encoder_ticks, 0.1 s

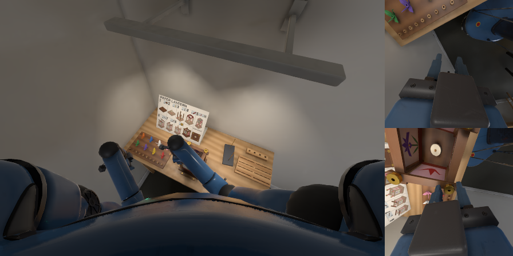R joints -47 8 101 0 -110 139, 354 75 212, 0 -1 -100, -100 4 0, 36. L joints 32 -10 123 0 -112 -92, 318 362 217, 0 0 -100, -87 -50 -1, 36. Torso joints 838. Base. Camera 100 0 964, 54 0 -84, 0 -100 0
1516,2144,3200,2046,795,3631,36,2407,1929,3447,2047,772,1003,36,838,0,0,2048

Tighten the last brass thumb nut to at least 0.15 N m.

1527,2145,3250,2045,758,3620,36,2407,1928,3448,2047,772,1004,36,838,0,0,2048
